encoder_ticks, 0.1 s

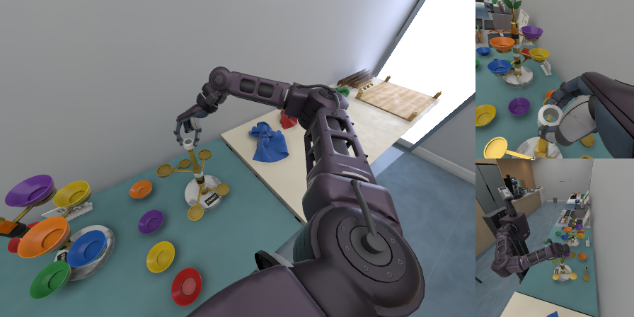R joints 88 56 -83 92 122 -62 -5, 493 -131 322, -36 36 -86, 71 71 0, 27, tips 13 19 105, 20 58 105, 6 59 105, -9 36 47, -18 35 42. Torso joints 682. Base. Head -36 49. Camera 114 -48 659, 53 -38 -76, -58 -81 0
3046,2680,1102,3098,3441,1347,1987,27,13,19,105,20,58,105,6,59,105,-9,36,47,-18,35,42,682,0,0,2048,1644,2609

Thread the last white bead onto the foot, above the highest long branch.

3034,2682,1099,3107,3435,1361,1986,12,14,32,101,19,51,103,5,53,103,-9,36,47,-18,35,42,682,0,0,2048,1645,2609
